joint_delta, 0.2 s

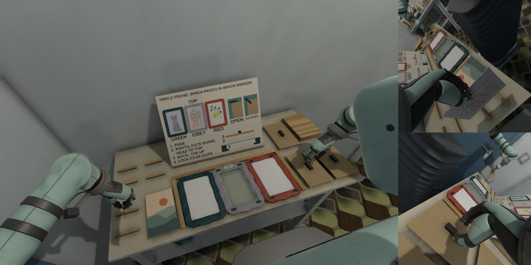R joints 33 84 -42 111 134 -68 -52, 378 -295 63, 0 1 -100, -1 100 1, 30, tips 13 18 104, 17 61 105, 3 61 105. L joints 22 87 -16 109 132 -96 -36, 379 398 125, 2 33 -95, 0 95 33, 0, tips 13 -37 103, 18 -49 105, 3 -49 105. Torso joints 251. Base. Camera 82 198 659, 69 -14 -71, -27 -96 -7

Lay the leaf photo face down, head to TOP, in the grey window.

R500500500499500500500501t500500500i500500500m500499500 L496493515474578501470501t500498499i500501499m500500499 B500500500
